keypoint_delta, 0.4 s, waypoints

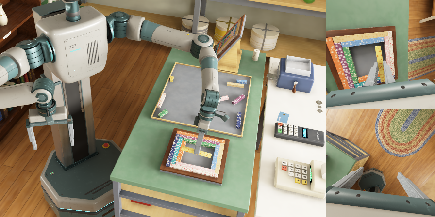R -375 1070 1040, -1 100 0, -98 0 -21, 128. L 211 1260 1214, -15 95 -26, -22 -29 -93, 18. Base. Camera 1341, 3 64 77, 100 -4 0

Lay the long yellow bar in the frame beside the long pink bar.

R500500500 L497526473504505513496495479 B500500500
